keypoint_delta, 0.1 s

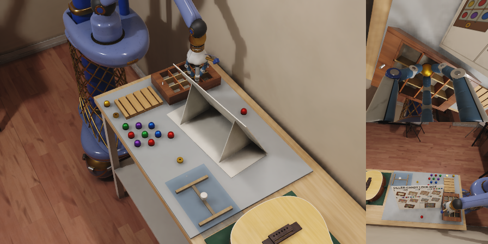R 59 1352 1530, 0 100 0, -85 0 -52, 21, tips 0 -20 146, 17 9 147, -15 8 147. Base. Camera 1441, 0 73 68, 100 0 0

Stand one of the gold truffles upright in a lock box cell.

R500510501487500492513500508t500503499i496498498m504498498 B500500500
